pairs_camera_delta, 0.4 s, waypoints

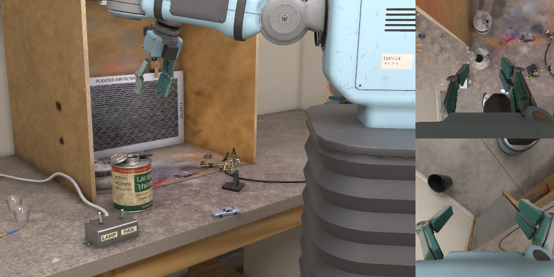R 788 -89 1342, 0 97 23, -99 -3 11, 120. L -147 -131 1267, -30 84 45, 77 -7 63, 64. Camera 1353, 0 -97 -23

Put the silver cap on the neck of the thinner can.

R: position x=+0 y=+0 z=+0 | L: position x=-77 y=+15 z=-1 rotation rx=+8.3 ry=-36.8 rz=-22.8
